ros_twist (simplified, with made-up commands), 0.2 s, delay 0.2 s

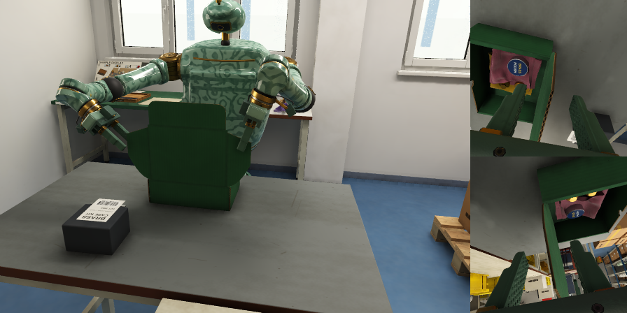R 644 -185 975, 0 74 -67, -100 0 0, 50. L 641 169 1001, 0 -35 -94, 100 0 -1, 51. Base. Camera 1554 305 1296, -93 -16 -34, -18 98 2

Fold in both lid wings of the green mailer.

right_twist: {linear: {x: -0.001, y: 0.013, z: -0.012}, angular: {x: 0.00, y: 0.00, z: 0.00}}
right_gripper: {position: 0.050}
left_twist: {linear: {x: 0.000, y: -0.006, z: -0.013}, angular: {x: 0.00, y: 0.00, z: 0.00}}
left_gripper: {position: 0.051}
cmd_vel: {linear: {x: 0.000, y: 0.000}, angular: {z: 0.00}}
